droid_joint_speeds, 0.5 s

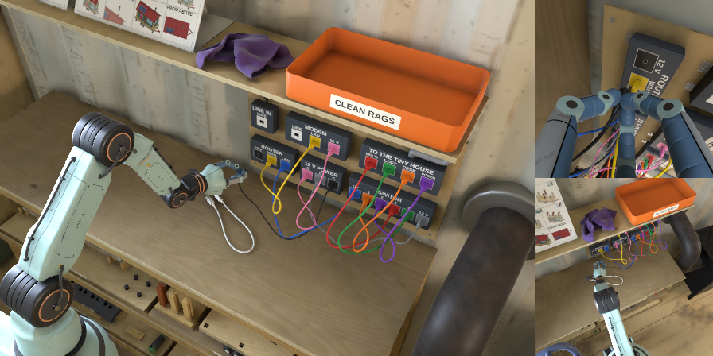R joints 3 34 116 18 -50 8, 647 -94 142, 91 -28 -31, 22 -33 92, 3, tips 0 -12 146, 3 2 143, -8 10 146. Torso joints 283. Base. Camera -338 -801 1298, 61 38 -70, 52 -85 0

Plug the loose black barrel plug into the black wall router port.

[-0.07, 0.11, -0.25, 0.25, 0.03, -0.19, 1.00, 0.000, 0.000, 0.000, 0.000, 0.000, 0.000, 0.000, 0.000, 0.000, 0.000, 0.000, 0.000, 0.000]
